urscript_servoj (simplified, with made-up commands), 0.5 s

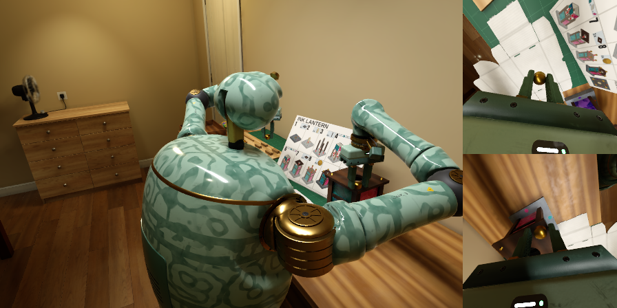R joints 105 21 -74 98 148 -136 -120, 475 -68 223, -1 0 -100, -94 35 1, 34. L joints 143 61 -123 90 149 -117 105, 501 406 244, -1 -1 -100, 66 -75 0, 24. Torso joints 257. Base. Camera -220 -542 660, 45 80 -39, 86 -51 -6
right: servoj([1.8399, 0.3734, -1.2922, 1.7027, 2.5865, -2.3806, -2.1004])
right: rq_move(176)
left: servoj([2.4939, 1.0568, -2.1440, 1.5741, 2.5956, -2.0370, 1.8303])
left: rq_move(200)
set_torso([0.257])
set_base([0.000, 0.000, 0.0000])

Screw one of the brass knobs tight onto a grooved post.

right: servoj([1.7763, 0.3536, -1.2112, 1.6979, 2.6265, -2.5091, -2.6576])
right: rq_move(220)
left: servoj([2.4927, 1.0561, -2.1440, 1.5738, 2.5951, -2.0363, 1.8300])
left: rq_move(255)
set_base([0.000, 0.000, 0.0001])
